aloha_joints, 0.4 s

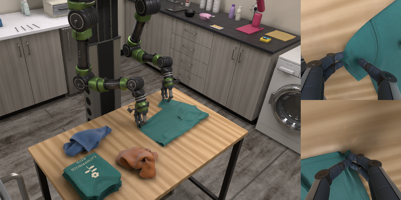R joints -23 -11 119 -18 -76 -152, 420 -109 851, -5 0 -100, -99 11 5, 0, tips 0 -7 145, 12 3 147, -12 4 146. L joints -2 -30 133 12 -65 163, 334 190 853, 0 0 -100, 95 -32 0, 33, tips 0 25 145, 12 -24 147, -12 -25 147. Torso joints 637. Base. Camera 1355 -949 1851, -60 58 -56, 67 74 5
[-0.041, -0.525, 2.325, 0.202, -1.129, 2.836, 0.26, 0.000, 0.025, 0.145, 0.012, -0.024, 0.147, -0.012, -0.025, 0.147, -0.401, -0.183, 2.083, -0.307, -1.331, -2.649, 0.00, 0.000, -0.007, 0.145, 0.012, 0.003, 0.147, -0.012, 0.004, 0.146, 0.637, 0.000, 0.000, 0.000]

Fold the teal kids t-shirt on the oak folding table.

[-0.067, -0.523, 2.277, 0.189, -1.079, 2.854, 0.26, 0.000, 0.026, 0.146, 0.012, -0.024, 0.147, -0.012, -0.025, 0.147, -0.401, -0.183, 2.083, -0.307, -1.331, -2.649, 0.00, 0.000, 0.022, 0.125, 0.012, -0.022, 0.131, -0.012, -0.020, 0.132, 0.637, 0.000, 0.000, 0.000]
